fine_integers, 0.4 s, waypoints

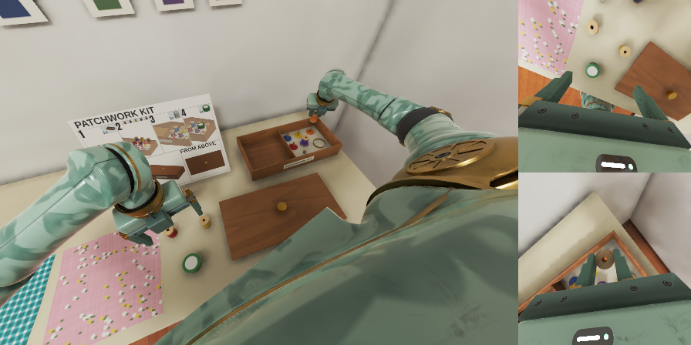R 510 -632 117, 35 -31 -88, -65 -76 1, 31. L 348 38 191, 0 0 -100, 0 -100 0, 110. Base. Head -36 54. Camera 122 -43 591, 47 -34 -81, -59 -81 0
50977,-63217,11664,27070,-10047,6696,3068,34817,3840,19137,-31410,-7,9,11000,0,0,0,-6266,9508

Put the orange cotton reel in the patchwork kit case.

50863,-63247,9784,27069,-10051,6697,2469,34813,3836,19139,-31413,-5,1,11000,11,8,-3,-6269,9507
